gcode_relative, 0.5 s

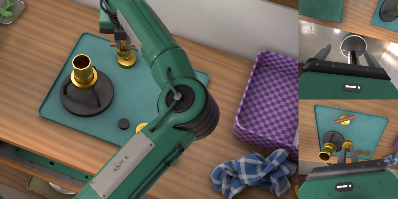R 685 -184 988, 1 -1 -100, 27 -96 1, 15. L 408 201 1100, -1 -1 -100, 0 -100 1, 110. Camera -34 -479 2095, 46 14 -88, 32 -95 2

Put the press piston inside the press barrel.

T1 G91 G1 X-55.2 Y84.8 Z12.0 A0.1 B0.0 C20.5 S8.3
T2 G91 G1 X0.0 Y0.4 Z-0.1
